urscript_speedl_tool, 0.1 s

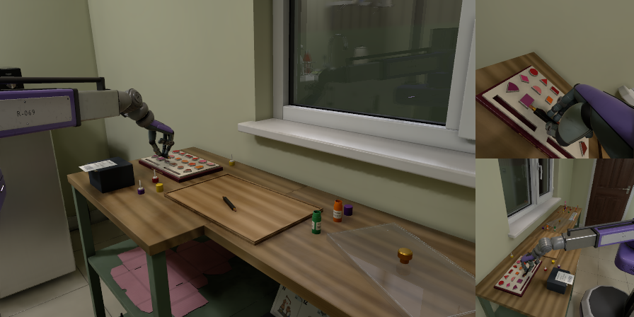R -286 360 1283, 0 100 0, 74 0 67, 7, tips 15 37 121, 24 59 122, 7 59 123, -9 29 70, -17 31 61. Base. Camera 429, -1 29 96, 100 3 0

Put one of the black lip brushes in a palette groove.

speedl(in_tool([0.147, -0.025, 0.038, 0.00, -0.02, 0.11]), a=5)
rq_move(255)
set_thumb([0.000, 0.000, 0.000])
set_index([0.000, 0.000, 0.000])
set_middle([0.000, 0.000, 0.000])
set_ring([0.001, 0.002, -0.011])
set_little([0.000, 0.000, 0.000])
set_base([0.000, 0.000, 0.00])
